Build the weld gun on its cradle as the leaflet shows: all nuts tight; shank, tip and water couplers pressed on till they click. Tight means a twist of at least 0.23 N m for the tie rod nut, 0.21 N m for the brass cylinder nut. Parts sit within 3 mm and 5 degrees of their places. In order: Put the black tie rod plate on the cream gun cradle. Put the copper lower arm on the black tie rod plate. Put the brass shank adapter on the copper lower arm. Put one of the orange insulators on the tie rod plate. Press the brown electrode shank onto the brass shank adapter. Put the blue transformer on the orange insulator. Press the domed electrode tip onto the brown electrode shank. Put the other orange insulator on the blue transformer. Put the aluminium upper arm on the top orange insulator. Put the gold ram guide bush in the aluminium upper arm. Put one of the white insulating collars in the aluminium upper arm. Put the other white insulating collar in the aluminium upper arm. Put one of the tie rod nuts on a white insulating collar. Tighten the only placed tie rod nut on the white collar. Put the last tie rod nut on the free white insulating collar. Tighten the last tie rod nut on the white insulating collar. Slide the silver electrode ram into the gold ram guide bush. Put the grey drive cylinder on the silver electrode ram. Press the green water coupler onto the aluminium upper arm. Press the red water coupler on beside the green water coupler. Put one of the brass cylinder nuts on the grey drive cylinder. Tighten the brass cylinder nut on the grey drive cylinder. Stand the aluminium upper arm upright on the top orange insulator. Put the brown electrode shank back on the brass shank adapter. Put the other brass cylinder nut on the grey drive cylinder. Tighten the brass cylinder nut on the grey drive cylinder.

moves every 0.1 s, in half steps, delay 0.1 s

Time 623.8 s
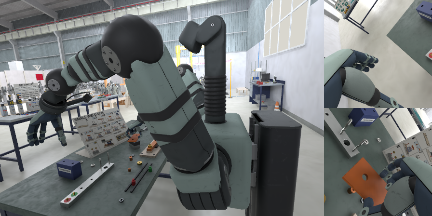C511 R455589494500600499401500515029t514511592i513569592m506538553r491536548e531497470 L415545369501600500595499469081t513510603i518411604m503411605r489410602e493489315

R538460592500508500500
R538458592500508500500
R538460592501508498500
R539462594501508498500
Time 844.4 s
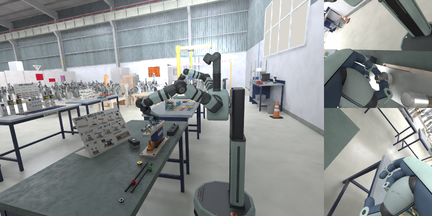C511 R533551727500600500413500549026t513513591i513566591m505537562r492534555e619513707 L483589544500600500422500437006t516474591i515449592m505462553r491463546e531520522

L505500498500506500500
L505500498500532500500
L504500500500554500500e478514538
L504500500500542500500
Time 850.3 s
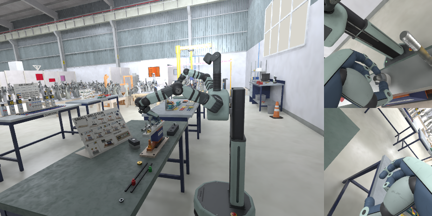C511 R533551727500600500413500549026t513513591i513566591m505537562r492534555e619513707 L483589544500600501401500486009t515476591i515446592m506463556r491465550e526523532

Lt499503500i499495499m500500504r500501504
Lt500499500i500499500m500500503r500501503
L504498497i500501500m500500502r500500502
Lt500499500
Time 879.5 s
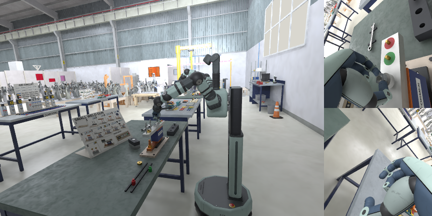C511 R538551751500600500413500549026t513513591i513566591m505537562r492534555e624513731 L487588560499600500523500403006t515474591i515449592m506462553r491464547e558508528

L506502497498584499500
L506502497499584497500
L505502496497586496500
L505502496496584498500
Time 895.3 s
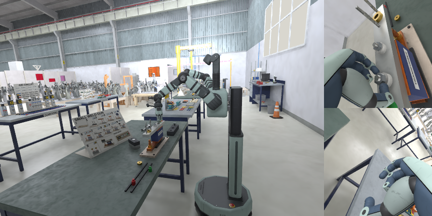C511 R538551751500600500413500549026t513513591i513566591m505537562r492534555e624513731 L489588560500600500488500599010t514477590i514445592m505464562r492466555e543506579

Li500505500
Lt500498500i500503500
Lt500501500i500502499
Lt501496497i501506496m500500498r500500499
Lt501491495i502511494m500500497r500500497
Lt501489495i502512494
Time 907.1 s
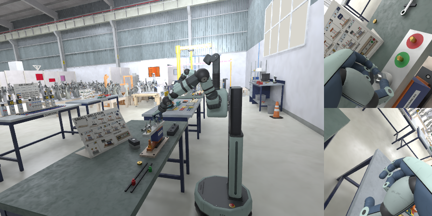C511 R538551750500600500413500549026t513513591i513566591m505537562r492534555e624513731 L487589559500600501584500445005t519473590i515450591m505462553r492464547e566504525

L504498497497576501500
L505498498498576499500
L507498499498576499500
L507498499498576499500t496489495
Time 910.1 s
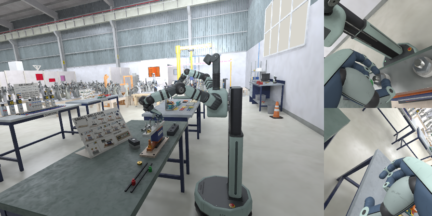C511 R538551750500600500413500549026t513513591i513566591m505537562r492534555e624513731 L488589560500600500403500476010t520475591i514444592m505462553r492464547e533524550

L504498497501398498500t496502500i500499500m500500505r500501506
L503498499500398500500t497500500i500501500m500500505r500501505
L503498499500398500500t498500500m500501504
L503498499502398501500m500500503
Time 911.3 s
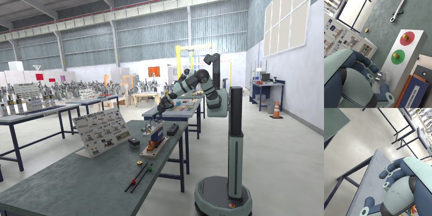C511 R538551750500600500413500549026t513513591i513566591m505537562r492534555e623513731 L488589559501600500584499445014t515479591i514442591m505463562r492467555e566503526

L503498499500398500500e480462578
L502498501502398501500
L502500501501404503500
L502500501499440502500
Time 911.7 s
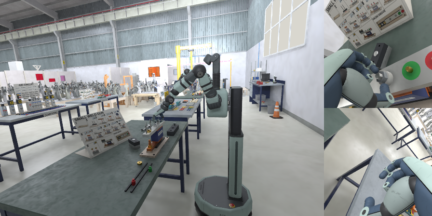C511 R538551750500600500413500549026t513513591i513566591m505537562r492534555e623513731 L488589559501600500598499519014t515479591i514442591m505463562r492467555e563495542

L502498501500478500500
hold
hold
hold
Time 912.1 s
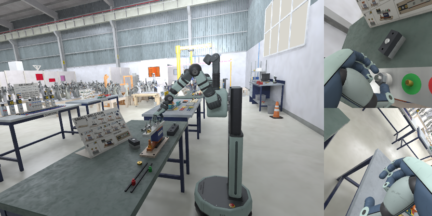C511 R538551751500600500413500549026t513513591i513566591m505537562r492534555e624513731 L488589559500600500589500545014t515479591i514442591m505463562r492467555e560494551

hold
L502500501
hold
L503498499
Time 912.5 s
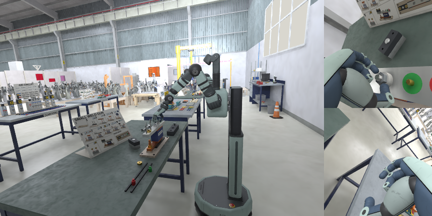C511 R538551751500600500413500549026t513513591i513566591m505537562r492534555e624513731 L488589559500600500590500545014t515479591i514442591m505463562r492467555e560494551

L503498499
hold
hold
L503500499500508500500t500497500i500503500
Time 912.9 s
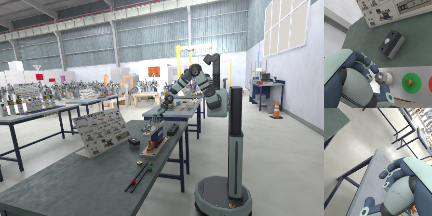C511 R538551751500600500413500549026t513513591i513566591m505537562r492534555e624513731 L488589559500600500590500544014t515479591i514442591m505463562r492467555e560494551

L503500499500518500500t500495500i500505500
L501498498500524500500
L502498496500522500500i501505500
L503500499502514501500i501505500
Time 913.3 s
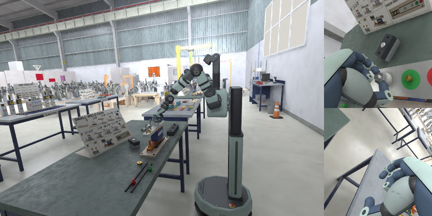C511 R538551751500600500413500549026t513513591i513566591m505537562r492534555e624513731 L488588560500600499595500532008t515475591i515446592m505463562r492467555e562494548

Lt500498500i500500499
L503500499t500499498i500504498
Lt501490494i502512493m500500498r500499498
Lt502482489i504519488m500500497r500500497
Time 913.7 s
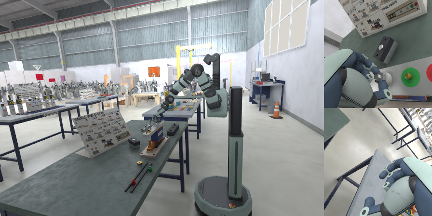C511 R538551750500600500413500549026t513513591i513566591m505537562r492534555e624513731 L488589560500600500596500528006t515474590i515447591m505463562r492466555e562494545

Lt503480489i505521486
Lt503479488i505522486m500500497r500500498
Lr500500498
Li505522485m500500497r500500498
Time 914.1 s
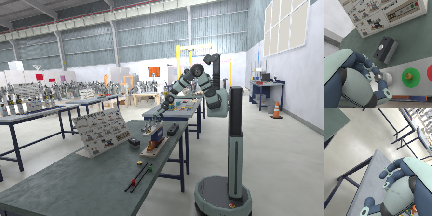C511 R538551750500600500413500549026t513513591i513566591m505537562r492534555e624513731 L488589560500600500596500528005t515473590i515448592m506463559r492466552e562494545

L503500499500502500500r500500498
L503500499500514500500
L503500499500526500500m500500498r500499498
L503500499500542500500
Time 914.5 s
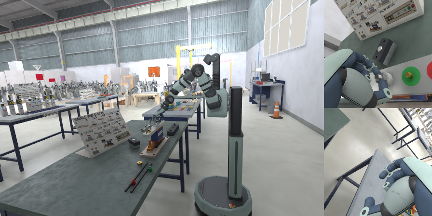C511 R538551751500600500413500549026t513513591i513566591m505537562r492534555e624513731 L488588559500600500598500521005t516473590i515448592m506463556r492466549e563495544

L500500500500556500500
L500500500500566500500i505522484m500499498r500499499
L500500500499572502500
L502500501499576502500
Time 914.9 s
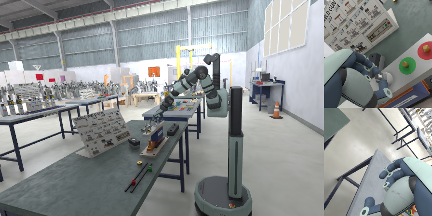C511 R538551750500600500413500549026t513513591i513566591m505537562r492534555e624513731 L488589559501600500598499479005t516473590i515448592m506463554r492465548e566499533

L502500501499574502500
L503498499500560500500e488526476
L503498499500542500500
L503498499499522502500
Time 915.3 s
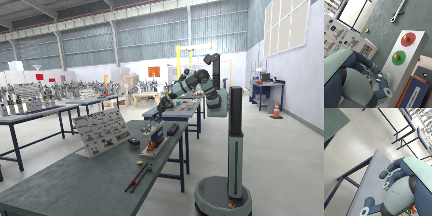C511 R538551750500600500413500549026t513513591i513566591m505537562r492534555e624513731 L488589559501600500576500435006t516473590i515448592m506462553r492464548e566505525

hold
hold
hold
L503500499500538500500
L503500499500570500500
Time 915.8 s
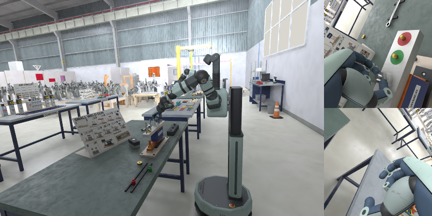C511 R538551750500600500413500549026t513513591i513566591m505537562r492534555e624513731 L488589559500600500572500430006t516473591i515448592m506462553r492464548e565505524

L503500499500552500500
hold
hold
hold
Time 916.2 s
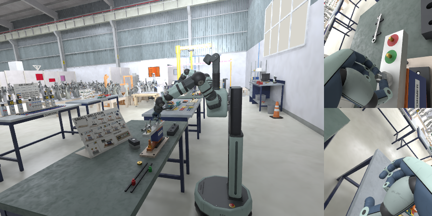C511 R538551750500600500413500549026t513513591i513566591m505537562r492534555e624513731 L487589560500600500545500410005t517473591i515448592m506462553r492464548e560508525

L504500500500534500500
L504500500500562500500
L505500498500546500500
L505500498t500480487i505522483r500499499
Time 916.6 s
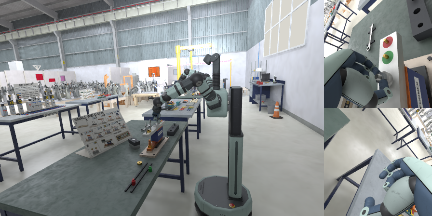C511 R538551750500600500413500549026t513513591i513566591m505537562r492534555e624513731 L487589560500600500523500403005t517473591i515448592m506462553r492464548e556510527

hold
hold
L505500498500532500500
L505500498498558499500
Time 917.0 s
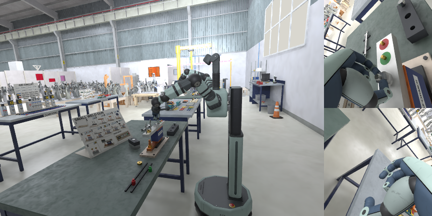C511 R538551751500600500413500549026t513513591i513566591m505537562r492534555e624513731 L487589560500600500516500401005t516473591i515448592m506462553r492464547e555510528

L505500498498542499500
L505500498500516500500
hold
hold
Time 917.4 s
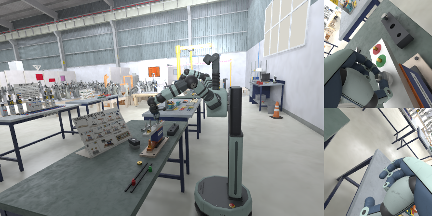C511 R538551751500600500413500549026t513513591i513566591m505537562r492534555e624513731 L487589560500600500489500401006t517473591i515448592m506462553r492463547e550513531

L506500497500532500500
L505500498500558500500
L504500497498542499500
hold
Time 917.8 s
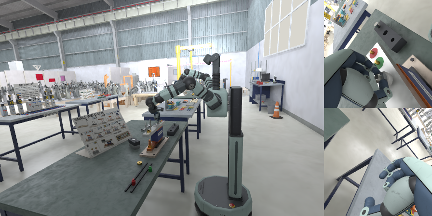C511 R538551751500600500413500549026t513513591i513566591m505537562r492534555e624513731 L487589560500600500468500405005t516473591i515448592m506462553r492463547e545515534

hold
hold
L505500496500530500500
L505500496500554500500
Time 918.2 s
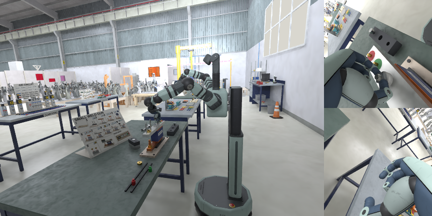C511 R538551751500600500413500549026t513513591i513566591m505537562r492534555e624513731 L487589560500600500462500407006t517473591i515448592m506462553r492463547e544516535

L505500496500540500500
L505500496t498480487i505522482
L505500496500504500500
hold
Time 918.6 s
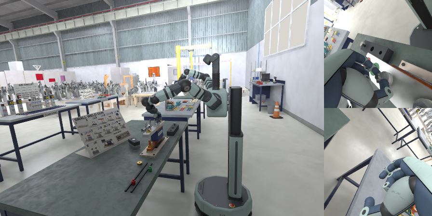C511 R538551751500600499413500549026t513513591i513566591m505537562r492534555e624513731 L487589561500600500440500420006t518473591i515448592m506462553r492463547e540519539

L505500496500504500500
L505500496500514500500
L505500496500524500500
L505500496500518500500
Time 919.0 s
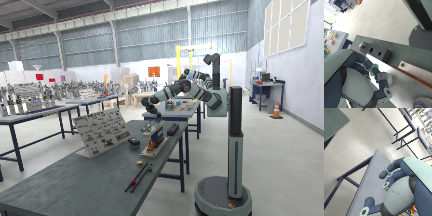C511 R538551751500600500413500549026t513513591i513566591m505537562r492534555e624513731 L488589561500600500436500423006t516473591i515448592m506462553r492463547e539519540

hold
hold
hold
L502500496
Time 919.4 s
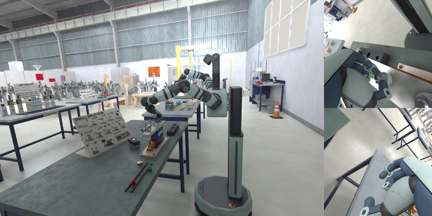C511 R538551751500600500413500549026t513513591i513566591m505537562r492534555e624513731 L488589561500600500431500428005t515473591i515448592m506462553r492463547e538520541

L502500496500506500500
L504500497500538500500
L504500497500566500500
L502500496500550500500
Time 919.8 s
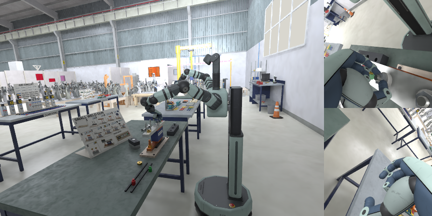C511 R538551751500600500413500549026t513513591i513566591m505537562r492534555e624513731 L488589561500600500423500436006t516473591i515448592m506462553r492463547e537521543

L502500496
L503500495500504500500
hold
Lt497484490i504519487
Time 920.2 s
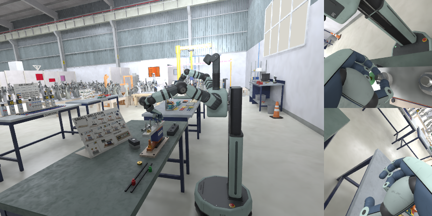C511 R538551751500600500413500549026t513513591i513566591m505537562r492534555e624513731 L488589561500600500411500454006t518474591i515448592m506462553r492463547e534523546

Lt499494497i502507496
Lt500501500i500500501
L502500496500500500500i500499500
L501500498499498502500
Lt500502500i499499500
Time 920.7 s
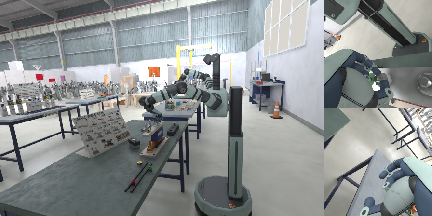C511 R538551751500600500413500549026t513513591i513566591m505537562r492534555e624513731 L488589560501600500411501454008t517475591i515447593m506462553r492463547e534523546

L500500500500490500500t500504500i499497500
L500500500502452501500t499505500i499494499m500501503r500501502
L501500498502412501500t498504500m500501506r500502505
L503498495502394501500t498502500i500498499m500501506r500502505
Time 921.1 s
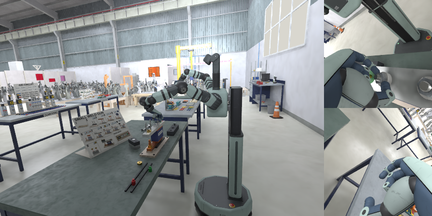C511 R538551751500600500413500549026t513513591i513566591m505537562r492534555e624513731 L488589561500600500420500441013t517478591i514443592m506463554r492464547e536522544

L505498496502390501500t498500500i500501500m500500505r500502505
L504498497502392501500m500500503r500501504e569464445
L502498501502392501500m500500502r500500503
L502498501500392500500
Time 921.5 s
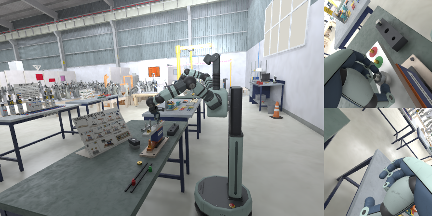C511 R538550750500600500413500549026t513513591i513566591m505537562r492534555e624513731 L488589560500600500488500401015t515480591i514442592m506464561r492467554e549513531

L501498498500390500500m500500501
L502498496502390501500
L503498499502390501500
L503498499500390500500e521466524
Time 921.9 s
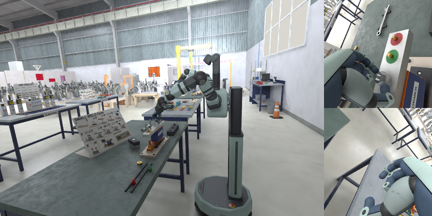C511 R538551750500600500413500549026t513513591i513566591m505537562r492534555e623513731 L488589559501600500565499424014t515479591i514442592m506464562r492466555e564506525

L501498498500398500500t499500500
L500498500499436502500
L500498500499478502500
hold
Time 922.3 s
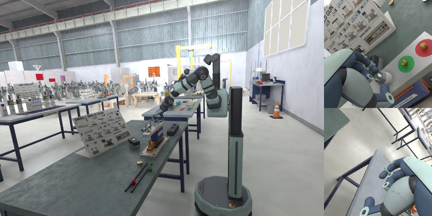C511 R538551751500600500413500549026t513513591i513566591m505537562r492534555e623513731 L488589559500600500598499482014t514479591i514442592m506464562r492466555e566500531

L502498496
hold
hold
hold
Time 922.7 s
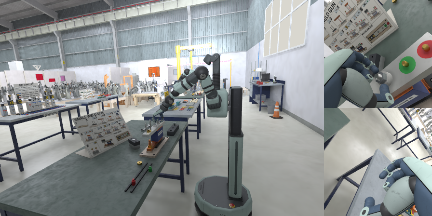C511 R538550750500600500413500549026t513513591i513566591m505537562r492534555e623513731 L488589559500600500599500484014t514479591i514442592m506464562r492466555e567499532

L502498501
hold
hold
Lt500498500i500502500
Lt501495500i501505500
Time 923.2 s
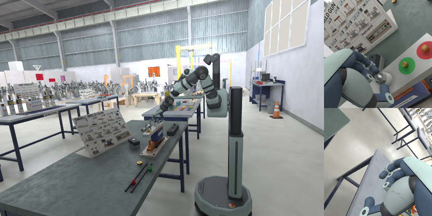C511 R538551750500600500413500549026t513513591i513566591m505537562r492534555e623513731 L488589559500600500599500484014t514479591i514442592m506464562r492466555e567499532

L503500499i501505500
Li501505500
Li500505500
Lt500499500i500500499
Lt500498498i501504498
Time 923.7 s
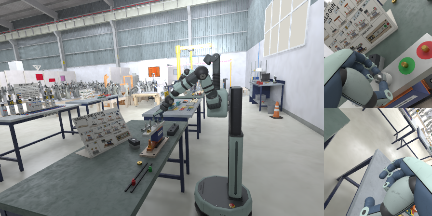C511 R538551751500600500413500549026t513513591i513566591m505537562r492534555e623513731 L488589560500600500599500484007t515475591i515447592m506464562r492466555e567499532

Lt501489494i503513493m500500498r500500498
Lt502482489i504520487m500500497
Lt502480488i503521485r500500498
Lt502479488i503522485m500500497r500500498
L503498499500502500500t503479487r500500498
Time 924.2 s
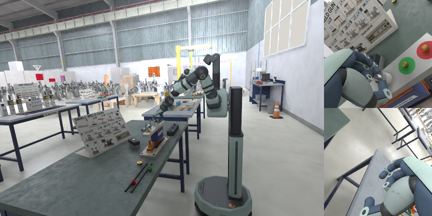C511 R538551750500600500413500549026t513513591i513566591m505537562r492534555e624513731 L488589560500600500599500484005t515473590i516448591m506464560r492466553e567499532

L503498499500514500500m500500497r500500498
L503500499500526500500i505522484r500500498
L503500499502530501500
L503500499500532500500m500500498r500500498
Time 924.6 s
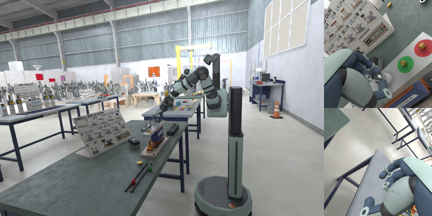C511 R538551751500600500413500549026t513513591i513566591m505537562r492534555e624513731 L488589560501600500597499474005t515473591i515448592m506463556r492466551e567500530

L502500501499534502500
L504500502499532502500
L504500502500520500500i505523483m500499498r500499498
hold
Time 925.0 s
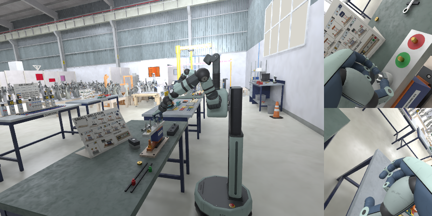C511 R538551750500600500413500549026t513513591i513566591m505537562r492534555e623513731 L488588559500600500588500452005t519473591i515448593m506463555r492466549e567503526

hold
L504500500500486500500
L503500499500472500500t497479486r500499500
L503500499500478500500
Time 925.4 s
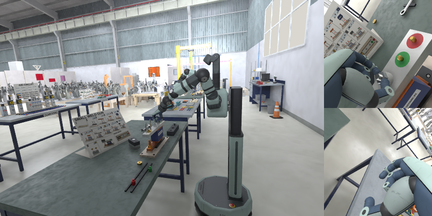C511 R538551750500600500413500549026t513513591i513566591m505537562r492534555e623513731 L488588559500600500589500453006t519473591i515448593m506462553r492465547e567503527

L501500498
hold
hold
Lt499488494i503513492
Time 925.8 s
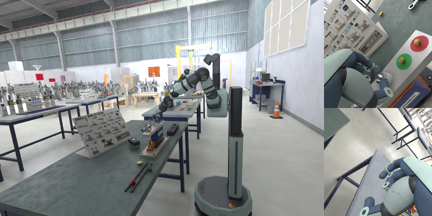C511 R538551751500600500413500549026t513513591i513566591m505537562r492534555e623513731 L488588559500600500593500463006t517473591i515448593m506462553r492464547e567502528

L501500498500502500500t500499500i500501500
Lt499501500i499500500
L503500499i496499500
Lt499501500
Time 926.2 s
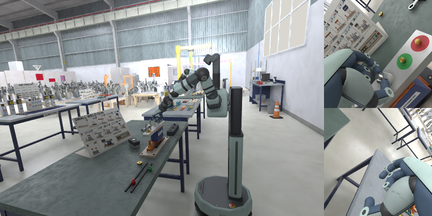C511 R538551750500600500413500549026t513513591i513566591m505537562r492534555e623513731 L488588559500600500593500462007t518475591i516448593m506462553r492464547e567502528

L502496496t499500500
L502478496t499504500i499496500e506476528
L503458499t499507501i499492499m500501503r500501503e511452562
L507456508t498509499i499490498m500500505r500502505e512454565
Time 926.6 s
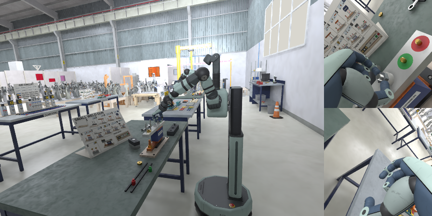C511 R538551750500600500413500549026t513513591i513566591m505537562r492534555e623513731 L488587559501600500592499462010t517476591i514446593m506462553r492464547e568500530

L510466516500502500500t497508500i499492499m500500505r500502505e509470552
L513480523500506500500t498504499m500500505r500501505e507480539
L517490529502510501500i500499500m500500504e503486533
L527500552502514501500m500500503
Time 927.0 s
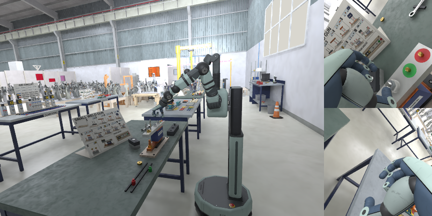C511 R538551751500600500413500549026t513513591i513566591m505537562r492534555e624513731 L489580562500600499592499460024t514485591i513436592m506463559r492466553e571492542

L537510576500520500500t499500500m500500502r500500501
L543518587500524500500
L544524590500524500500
L543530587500522500500
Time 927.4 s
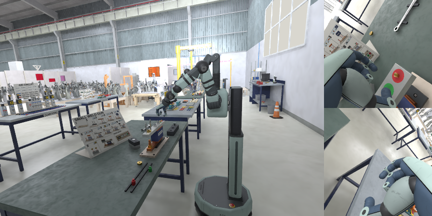C511 R538551750500600500413500549026t513513591i513566591m505537562r492534555e623513731 L496581577500600500585500447024t513485591i513436592m506463562r492466555e571489548

L542536585500522500500
L541538582500522500500
L541538582500522500500
L542538585501524498500
